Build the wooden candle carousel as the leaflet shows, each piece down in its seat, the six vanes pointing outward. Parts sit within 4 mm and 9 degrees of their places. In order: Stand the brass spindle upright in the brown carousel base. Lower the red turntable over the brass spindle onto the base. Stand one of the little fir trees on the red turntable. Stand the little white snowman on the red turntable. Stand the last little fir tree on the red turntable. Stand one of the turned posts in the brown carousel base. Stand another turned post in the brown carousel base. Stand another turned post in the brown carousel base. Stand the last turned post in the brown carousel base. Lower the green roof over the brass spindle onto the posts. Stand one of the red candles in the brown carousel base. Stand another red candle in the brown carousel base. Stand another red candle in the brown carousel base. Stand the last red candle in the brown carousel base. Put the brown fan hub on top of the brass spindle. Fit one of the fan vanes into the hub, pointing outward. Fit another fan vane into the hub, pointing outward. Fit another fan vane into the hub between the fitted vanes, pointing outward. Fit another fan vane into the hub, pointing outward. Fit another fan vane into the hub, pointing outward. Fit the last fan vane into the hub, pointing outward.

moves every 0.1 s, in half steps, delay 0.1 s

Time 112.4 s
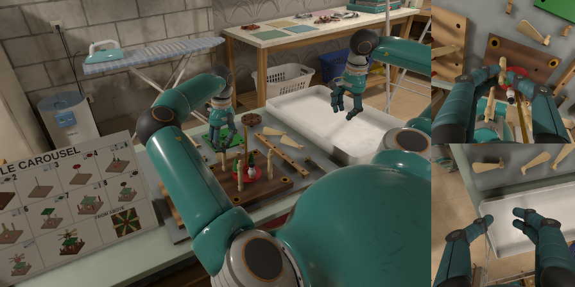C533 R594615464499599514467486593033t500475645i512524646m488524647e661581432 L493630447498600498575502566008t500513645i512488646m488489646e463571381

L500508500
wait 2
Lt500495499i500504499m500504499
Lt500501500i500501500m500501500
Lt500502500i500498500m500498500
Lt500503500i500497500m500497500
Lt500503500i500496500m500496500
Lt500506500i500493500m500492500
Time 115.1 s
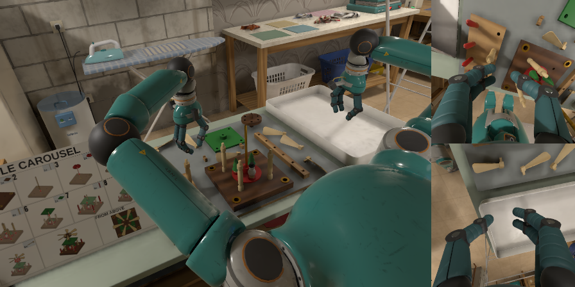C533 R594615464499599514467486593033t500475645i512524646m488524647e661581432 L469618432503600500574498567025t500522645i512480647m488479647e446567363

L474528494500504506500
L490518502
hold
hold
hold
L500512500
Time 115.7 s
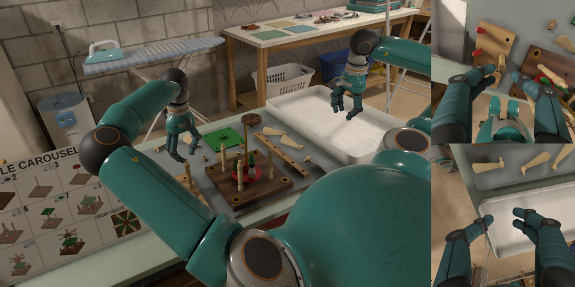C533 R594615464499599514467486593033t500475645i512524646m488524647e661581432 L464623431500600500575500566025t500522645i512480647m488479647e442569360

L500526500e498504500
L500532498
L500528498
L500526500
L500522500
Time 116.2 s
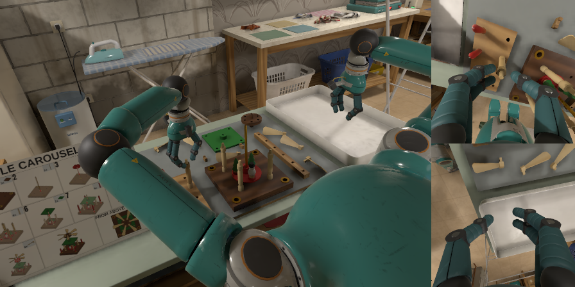C533 R594615464499599514467486593033t500475645i512524646m488524647e661581432 L464628430500600500575500566025t500522645i512480647m488479647e441571359

L500514500
hold
hold
Lt500496500i500504500m500504500
Li500505500m500505500
Lt500496500i500505500
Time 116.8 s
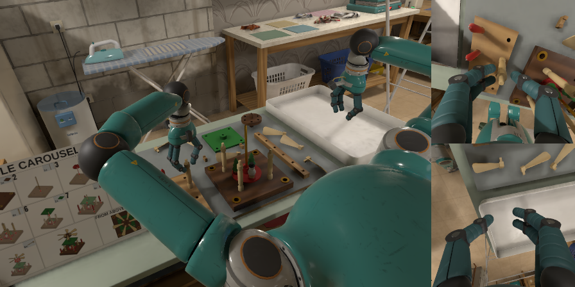C533 R594615464499599514467486593033t500475645i512524646m488524647e661581432 L464632430500600500575500566024t500521645i512480647m488480647e441572360

Lt500496500i500505500m500505500
Lt500496500i500505500m500505500
Lt500496500i500505500m500505500
Lt500496500i500505500m500505500
Lt500499500i500501500m500501500
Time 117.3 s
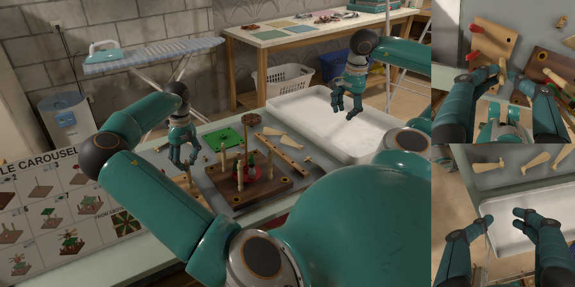C533 R594615464499599514467486593033t500475645i512524646m488524647e661581432 L464632430500600500575500566011t500515645i512487647m488487647e441572360

Lt500496498i500504498m500503498
Lt500491496i500507497m500506497
Lt500489495i500508496m500508496
Lm500507497
Li500508496m500507497
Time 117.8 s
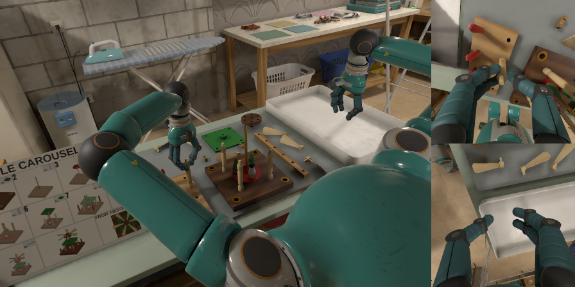C533 R594615464499599514467486593033t500475645i512524646m488524647e661581432 L464632430500600500575500566008t500514645i512489647m488488646e441572360

Li500508497
hold
L500496500
L500478500
L502456502
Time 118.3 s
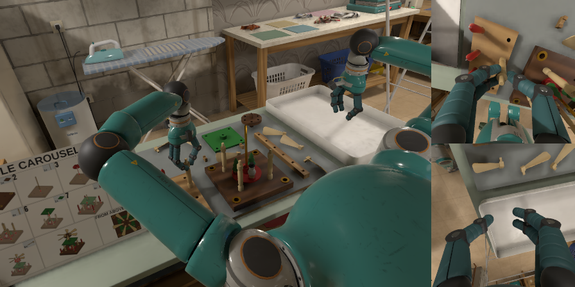C533 R594615464499599514467486593033t500475645i512524646m488524647e661581432 L464631430500600500575500566008t500514645i512489646m488489646e441572360

L510442512504502500500
L524438526506504500500
L545444549510508500500
L563452569512510502500e555480549
L579468579512508502500e567484557
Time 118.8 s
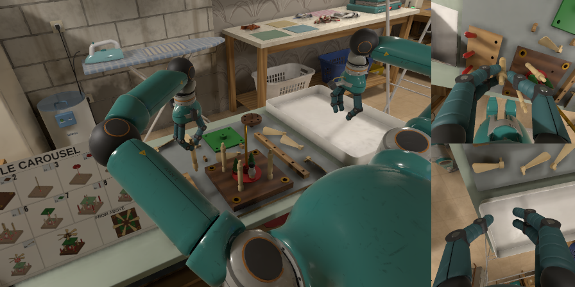C533 R594615464499599514467486593033t500475645i512524646m488524647e661581432 L469618436500600505577497563008t500514645i512489646m488489646e446567363

L589484577510506500500e573492561
L599492566506504500500
L607492556
L613496542498496500500
L614502526492492500500
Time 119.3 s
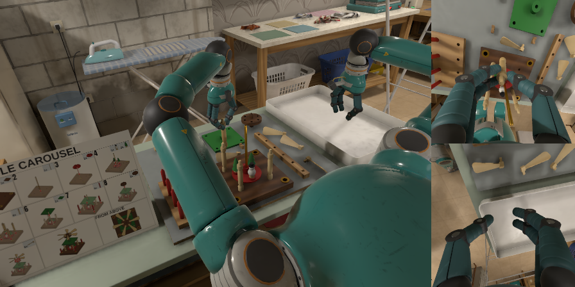C533 R594615464500599514467486593033t500475645i512524646m488524647e661581432 L497612457500599511580494559008t500514645i512489646m488489646e467565381

L598528512488490500500
L576552503486490500500
L544556497490492500500
L518546498
L502526498
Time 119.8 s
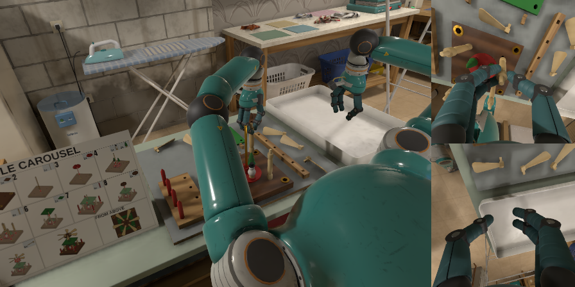C533 R594615464499599514467486593033t500475645i512524646m488524647e661581432 L518622459499600500575500566008t500514645i512489646m488489646e488571391

hold
L500502500
hold
hold
L500506500498500500500
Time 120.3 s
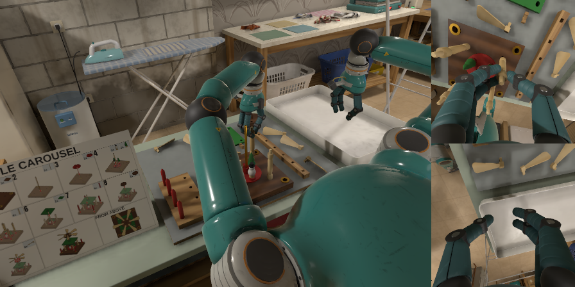C533 R594615464499599514467486593033t500475645i512524646m488524647e661581432 L518625459499600501575500566008t500514645i512489646m488489646e487572392

L500512500498500502500
L500514500
L500510500
L500508500
L500508500
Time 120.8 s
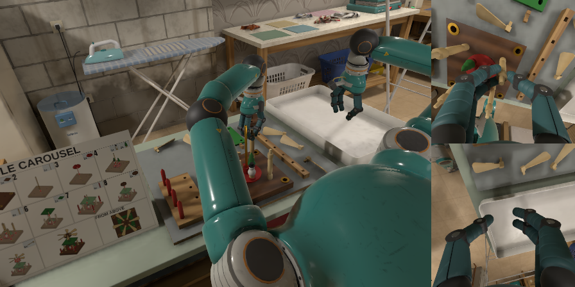C533 R594615464499599514467486593033t500475645i512524646m488524647e661581432 L518627459498600500575501566008t500514645i512489646m488489646e487574392

hold
hold
hold
L500506500
L500512500
L500516500
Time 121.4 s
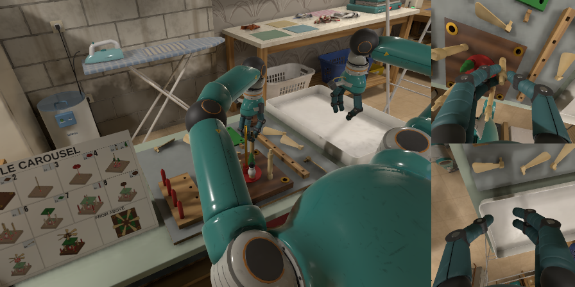C533 R594615464499599514467486593033t500475645i512524646m488524647e661581432 L518629459498600500575501566008t500514645i512489646m488489646e486574392

L500514500
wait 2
Lt500493498i500506498m500505499
Lt500498499i500502499m500502499
Lt500501500i500499500m500499500
Lt500502500i500498500m500498500
Lt500503500i500497500m500497500
Lt500504500i500496500m500495500
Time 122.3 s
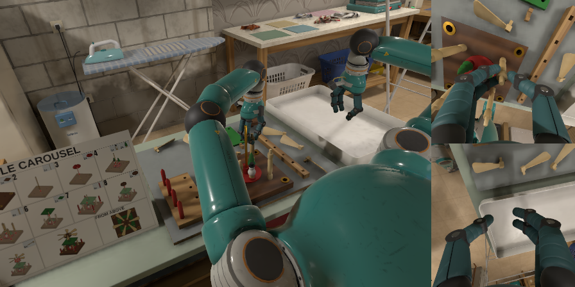C533 R594615464499599514467486593033t500475645i512524646m488524647e661581432 L518631459498600500575501566011t500515645i512487646m488487646e486575392

Lt500506500i500493500m500493500
Lt500504500
hold
hold
hold
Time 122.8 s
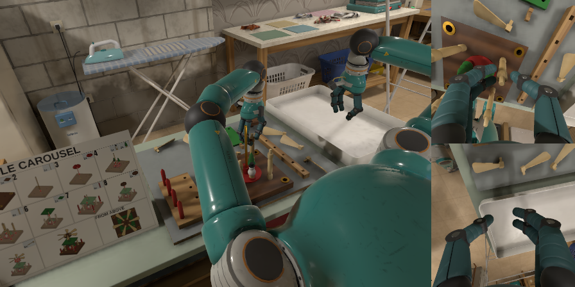C533 R594615464499599514467486593033t500475645i512524646m488524647e661581432 L518631459498600500575501566024t500521645i512480646m488480646e486575393

hold
R488500508502516504500t500498500i500502500m500502500 L500476500
R472500516502536506500 L498450500
R452500523502556508500i500502500m500502500 L484438492496504498500
R436502529504572512500 L466440481492508498500
R421504533506582516500 L437452463492508498500
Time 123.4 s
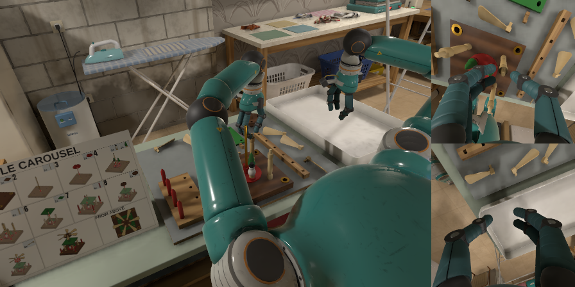C533 R588615467499599516492484598036t500473646i512526647m488526647e657580437 L517622459499600499576501565024t500521645i512480646m488480646e487572392

R413504533504586518500 L413464447492508498500
R403506534504588520500 L399478438492508498500e403476450
R397510536502588520500 L399486436494506498500e405480442
R393514538500588522500e409496551 L399490434496504498500e407488438
R393518540500588524500e407496544 L401494434496504498500e413496435
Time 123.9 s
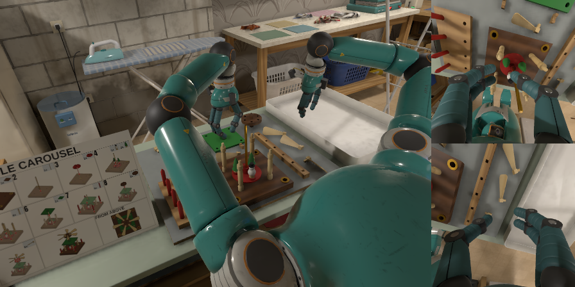C533 R563616476498598520567486573037t500473646i512526647m488526647e636578454 L494614444500600493581504559024t500521645i512480646m488480646e466565380

R391520542498588524500e407500538 L401498434e421498431
R391526544496586524500 L401502434
R391528546494586526500 L401504432
R395532548490586526500 L403504432
R399534548488586526500 L403506432500498502500
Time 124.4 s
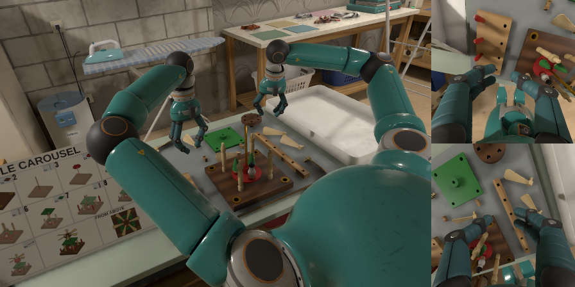C533 R533623487494598520600506499037t500473646i512526647m488526647e609579463 L467613425501600492582504557024t500521645i512480646m488480646e444566360

R403538548486586526500 L403506432502496502500e453508415
R411540547482584526500 L403508430504494502500e459508411
R419544545480584524500 L405510430504494502500e463516409
R429546543476584522500 L411512431506492502500e471516412
R437546539474584522500 L419510437508490502500
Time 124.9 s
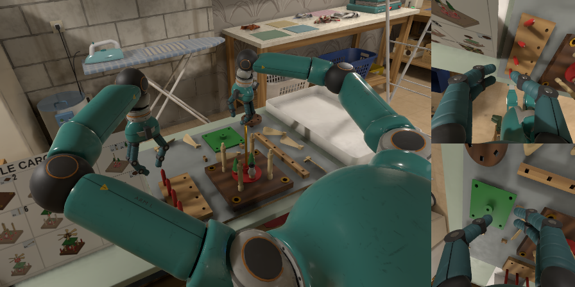C533 R509632498486598514571519433037t500473646i512526647m488526647e585586465 L444615407500600494580503560024t500521645i512480646m488480646e432569336

R452546531474578518500 L439506451506492502500
R466542523476570514500 L459504467504494502500
R480532514480552510500 L482502484
R490522510486536508500 L494500494
R496510504492518504500 L500500500500500502500
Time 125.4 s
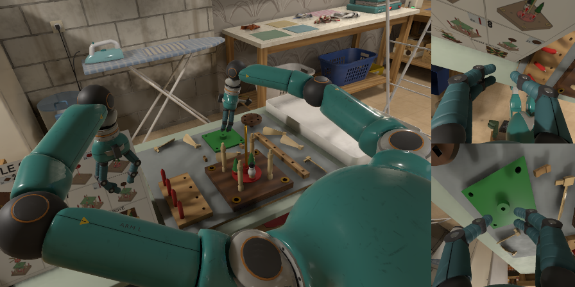C533 R495644506477597504506505400037t500473646i512526647m488526647e570594462 L427617394499600500575501566024t500521645i512480646m488480646e428572320

R498504502498506502500
hold
hold
R500512500
R498526500
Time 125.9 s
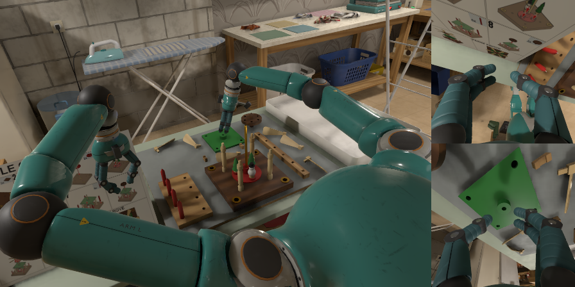C533 R494646507475597502494500400037t500473646i512526647m488526647e569595462 L427617394498600500575501566024t500521645i512480646m488480646e428572320

R496532500
R496528500
R496526500
R498522500
R498512500
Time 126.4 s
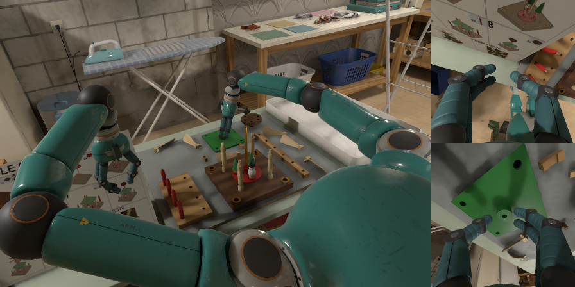C533 R493653507475597502494500400037t500473646i512526647m488526647e569599462 L427617394498600500575501566024t500521645i512480646m488480646e428572320

hold
R500500500
Rt500504500i500496500m500496500
Rt500505500i500495500m500495500
Rt500505500m500495500
Rt500505500i500495500m500495500
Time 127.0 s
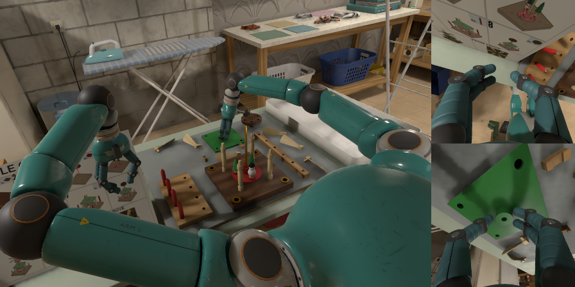C533 R493655506475597502494501400031t500475645i512524647m488524647e569600462 L427617394498600500575501566024t500521645i512480646m488480646e428572320

Rt500505500i500495500m500495500
Rt500505500i500495500m500495500
Rt500501500i500501500m500495500
Rt500505498i500496498m500496498
Rt500515494i500488496m500489496
Rt500523490i500481493m500484493
Rt500518492i500486495m500487495
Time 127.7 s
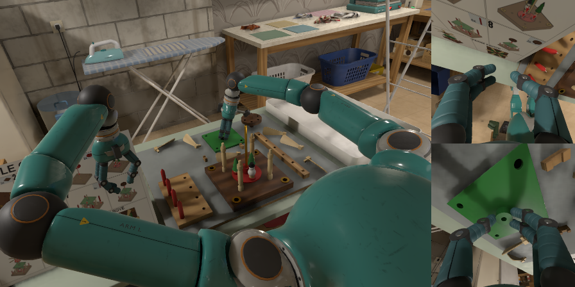C533 R493655506475597502494501400022t500480646i512520646m488518647e569600462 L427617394498600500575501566024t500521645i512480646m488480646e428572320

Ri500486495m500487495
Rt500518492i500485495m500486495
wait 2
R500478500t500519491i500484494m500485494
R500454498500496500500t500520491
R500434490500484498500i500483494m500484494
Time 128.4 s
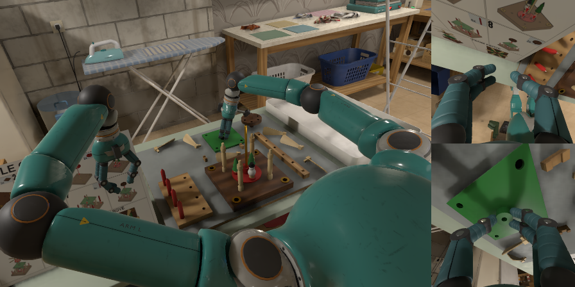C533 R493655507475597502494500400019t500482645i512519646m488517646e569599462 L427617394498600500575501566024t500521645i512480646m488480646e428572320

R502426478498470498500t500520491
R503414464496456498500t500522490i500481493m500482493
R509404452496446498500t500524488i500480492m500481492
R513400442498442498500
R519404436498444498500
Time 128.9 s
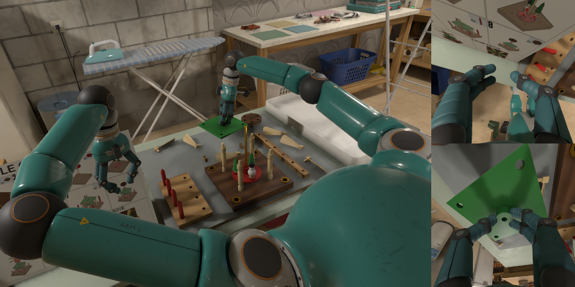C533 R494632499477597492526498404019t500482645i512519646m488517646e567589460 L427617394498600500575501566024t500521645i512480646m488480646e428572320

R521408428496444500500
R521412422496446502500
R523418418498448502500
R523422416498450502500e518458494
R523426410500450502500e524444488
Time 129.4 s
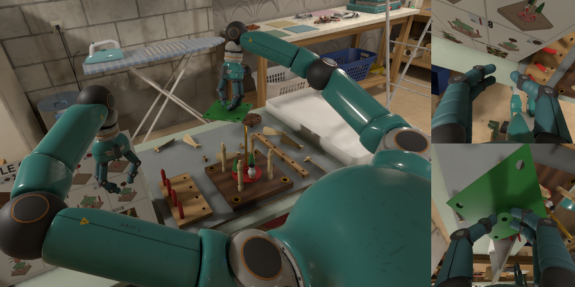C533 R499609481483597481567497426019t500483645i512519646m488517646e572578459 L427617394498600500575501566024t500521645i512480646m488480646e428572320

R522432406500450502500e526442484
R524444400500448500500e524446482
R524460398500446500500e520460486
R524492408500448502500
R523522428500454502500
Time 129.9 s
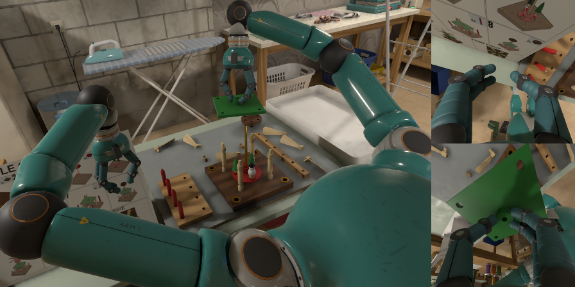C533 R507591453494597476596498471019t500483645i512519646m488517646e578564455 L427617394498600500575501566024t500521645i512480646m488480646e428572320

R515538456500470500500
R506538478498486500500
R502524492498496500500
Rt500523489
hold
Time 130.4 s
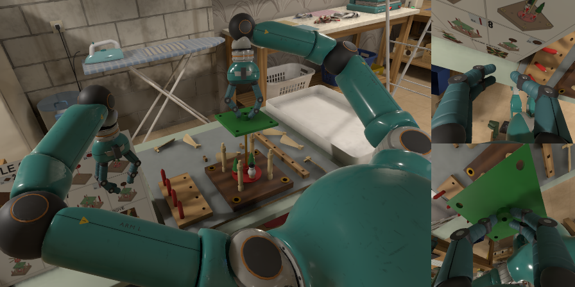C533 R511598441499597475600499495019t500483645i512519646m488517646e582567458 L427617394498600500575501566024t500521645i512480646m488480646e428572320

hold
R498508500504498496500
R498516500506496494500
R498516500506496496500
R500512500
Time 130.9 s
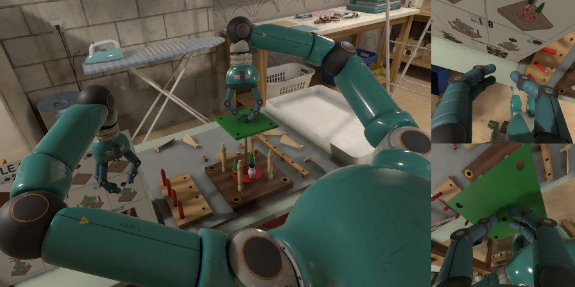C533 R511600441503597478600497497019t500483645i512519646m488517646e580567458 L427617394498600500575501566024t500521645i512480646m488480646e428572320

R500510500
R500510500
hold
hold
hold
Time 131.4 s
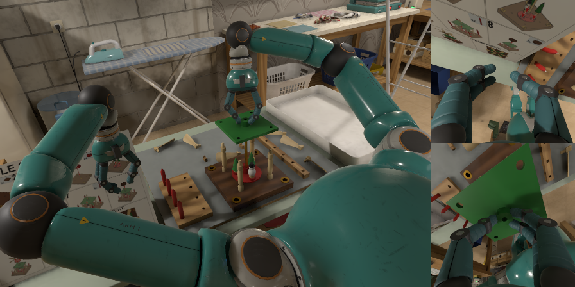C533 R511603441503598478600496497019t500483645i512519646m488517646e580568458 L427617394498600500575501566024t500521645i512480646m488480646e428572320

R500522500
R500546500
R500556500 L500500500
R500554500
R500542500
